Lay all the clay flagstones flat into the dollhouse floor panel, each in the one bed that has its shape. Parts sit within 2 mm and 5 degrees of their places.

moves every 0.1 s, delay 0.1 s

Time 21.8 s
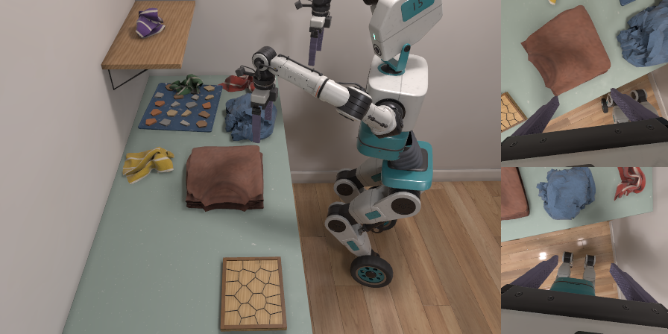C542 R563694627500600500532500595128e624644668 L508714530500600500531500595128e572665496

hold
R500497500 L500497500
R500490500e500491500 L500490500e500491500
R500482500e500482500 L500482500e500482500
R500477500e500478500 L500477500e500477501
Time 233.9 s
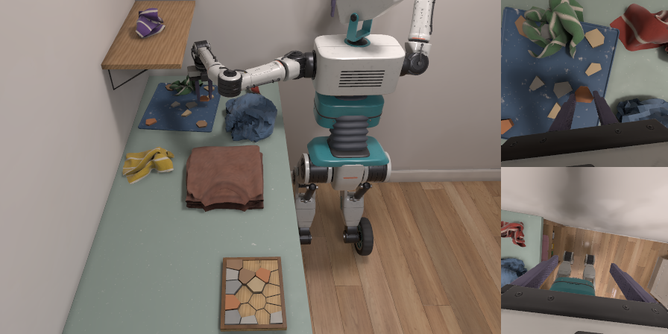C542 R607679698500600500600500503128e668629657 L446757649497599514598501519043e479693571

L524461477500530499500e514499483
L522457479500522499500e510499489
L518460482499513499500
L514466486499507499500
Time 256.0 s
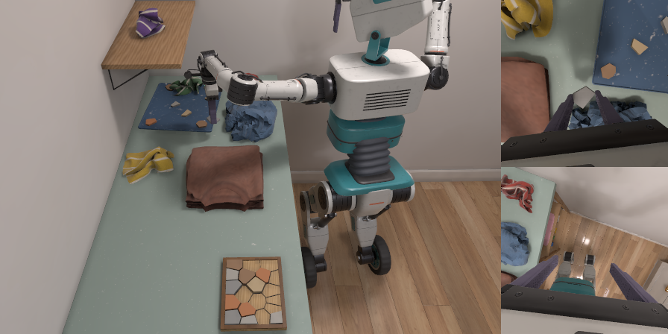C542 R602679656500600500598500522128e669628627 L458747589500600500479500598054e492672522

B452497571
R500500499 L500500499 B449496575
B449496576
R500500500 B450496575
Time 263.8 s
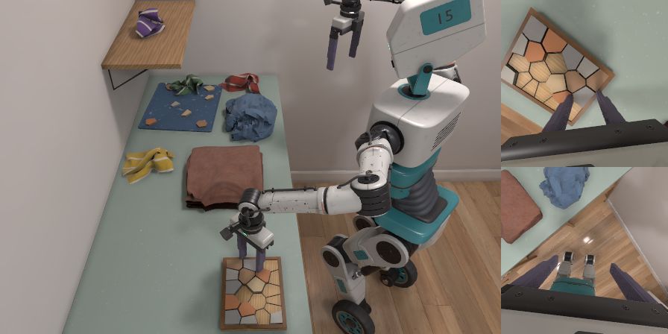C542 R581679586500600500570500571128e653628598 L498764427500600500427500569059e567673411

L500499500
L500498500
L500497500500500500470
hold
hold
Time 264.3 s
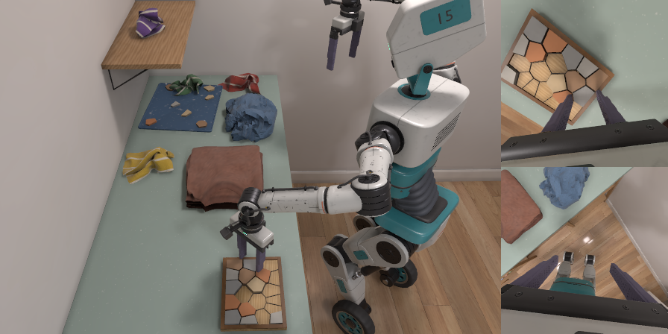C542 R581679586500600500570500571128e653628598 L498763427500600500427500569059e567673411

hold
hold
hold
hold
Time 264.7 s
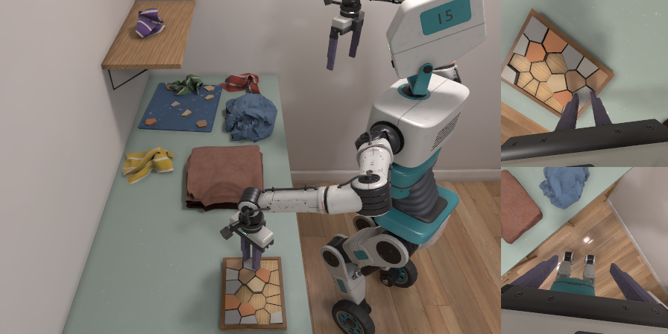C542 R581679586500600500570500571128e653628598 L498763427500600500427500569029e567673411

hold
L500501500
L500502500
L500503500
L500503500
L500502500
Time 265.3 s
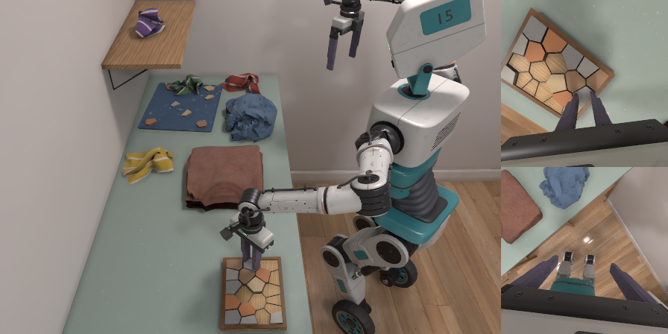C542 R581679586500600500570500571128e653628598 L498764427500600500427500569029e567673411

hold
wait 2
L501492500
L503482501499502501535
L508472501499509502500
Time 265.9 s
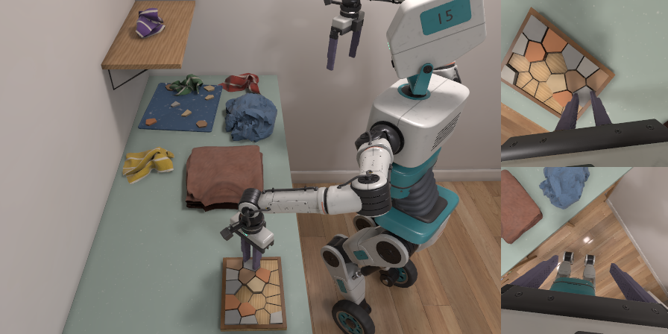C542 R581679586500600500570500571128e653628598 L498763427500600500427500569029e568673411

L514466501498517502500
L519462502497525503500e532493496
L523462503497530504500
L524464503498530504500
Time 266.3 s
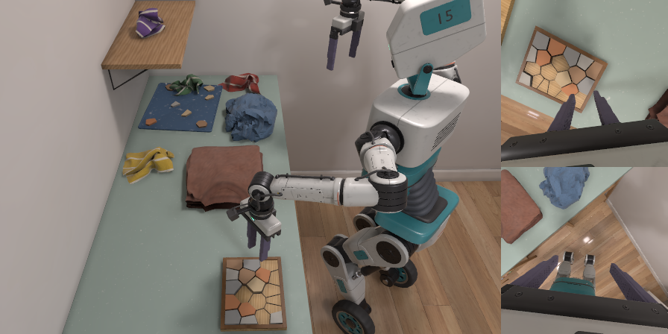C542 R581679586500600500570500571128e653628598 L503749428495600497446500584057e578669410

L523467503499528504500e534515493
L520471503499523503500e525529490
L517476502500517503500e515531492
L513482501500510501500e507523495
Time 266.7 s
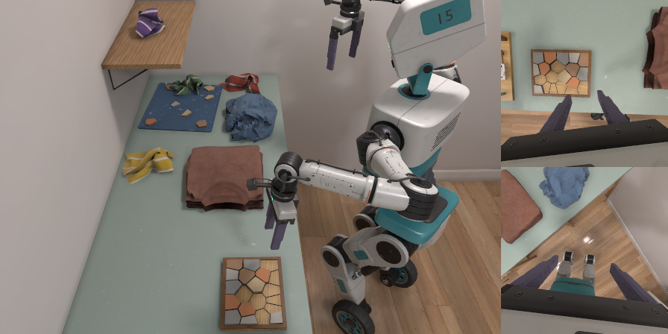C542 R581679586500600500570500571128e653628598 L513734429487599498484500599064e593675407

L509487501500504500500e502511498
L504493501e500504499
hold
hold
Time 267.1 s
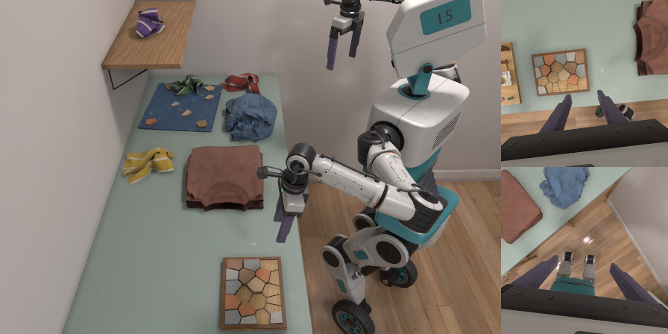C542 R581679586500600500570500571128e653628598 L517728430485599499494500600064e596681406

hold
hold
B502500498
B509500492
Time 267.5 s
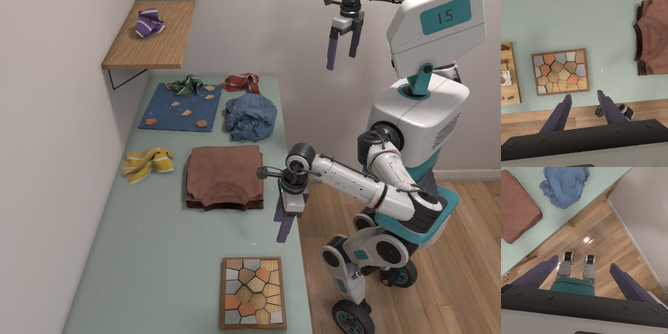C542 R581679586500600500570500571128e653628598 L517728430486599499494500600064e595681406

B518500483
B527499473
L499500502 B535499465
B543498457
